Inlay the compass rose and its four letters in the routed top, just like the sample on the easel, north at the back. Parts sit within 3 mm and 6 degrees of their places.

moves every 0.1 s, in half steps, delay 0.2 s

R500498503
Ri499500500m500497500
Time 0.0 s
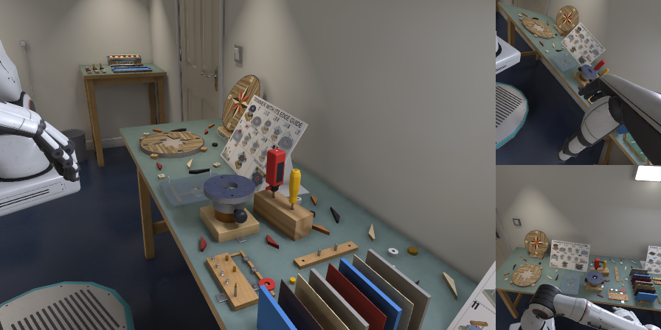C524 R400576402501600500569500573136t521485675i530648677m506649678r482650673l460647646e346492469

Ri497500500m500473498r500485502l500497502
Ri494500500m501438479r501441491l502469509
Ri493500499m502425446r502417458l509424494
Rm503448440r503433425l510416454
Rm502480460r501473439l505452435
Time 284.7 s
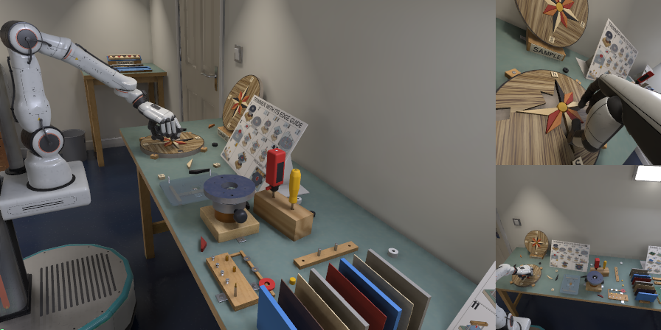C524 R419640628513599499597487479016t524540655i525593657m509561605r486557593l470556584e317530564

R579498442504520499500
R587498436504522499500m500501501
R591498434505524497500
R594498432505526497500
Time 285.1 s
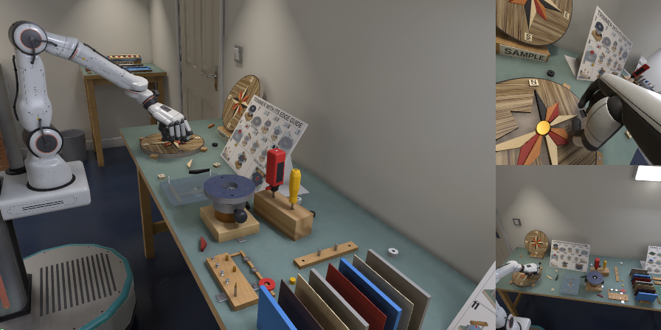C524 R433640618512599501594489466015t524541655i525593657m509561605r486557594l470555584e322530568

R592498433505526497500
R592498433504524495500
R587500436504522495500
R576500444504520495500
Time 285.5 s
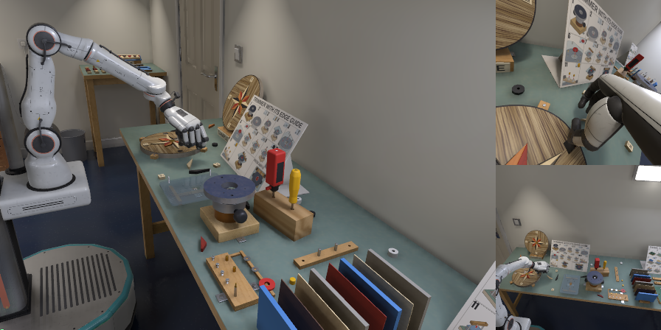C524 R453639604512599504586491450015t524541655i525593657m509562605r486557594l470555584e333532572

R563500454504518495500
R551506464502514496500
R538512474500510497500
R520514483499508496500
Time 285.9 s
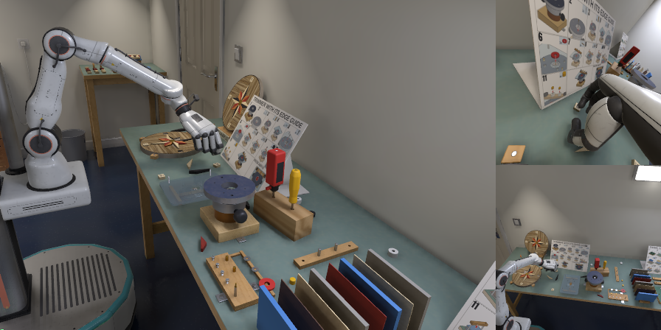C524 R470640592514599505578492437015t524541655i525593657m509562605r486557594l470555584e345535574

R509510491
R503506498
hold
R497498500500500500500
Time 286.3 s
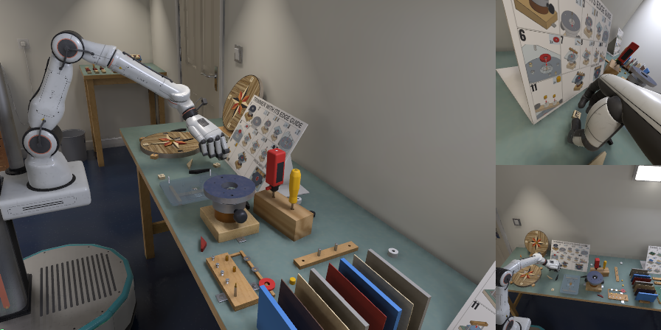C524 R476643588516599505574492433015t524541655i525593657m509562605r486557594l470555584e350537575

hold
hold
R504506488
R508514477
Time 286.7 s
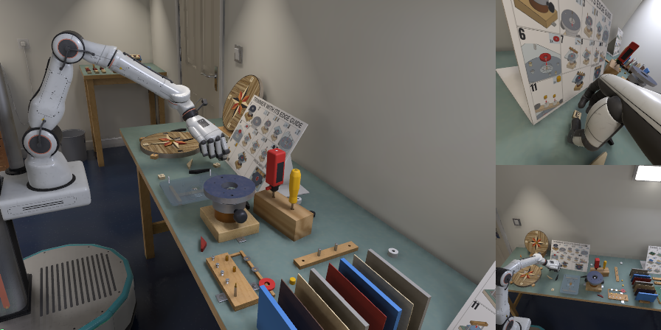C524 R476643588516599505574492433015t524541655i525593657m509562605r486557594l470555584e350537575

R505518479
R500516490
R499512498
R497510500
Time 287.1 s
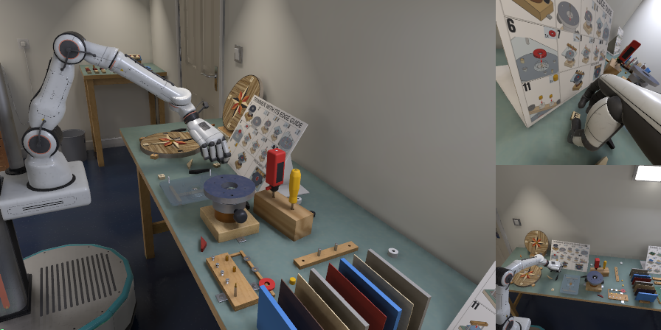C524 R477646585516599505574492433015t524541655i525593657m509562605r486557594l470555584e352538574

hold
hold
hold
hold
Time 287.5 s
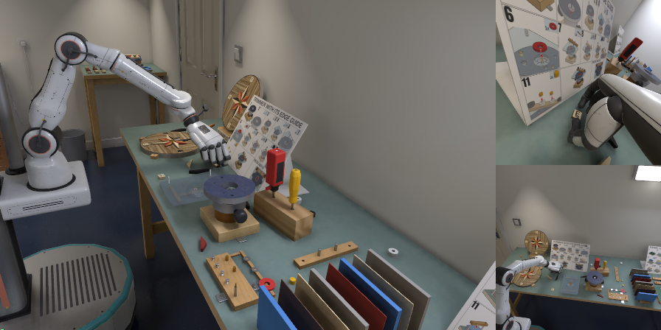C524 R477648585516599505574492433015t524541655i525593657m509562605r486557594l470555584e353538574

Rt500503500i500497500
Rt500505500i500495500
Ri500495500
Ri501495500
Rt500502500i501495500
Rt500502500i501494500
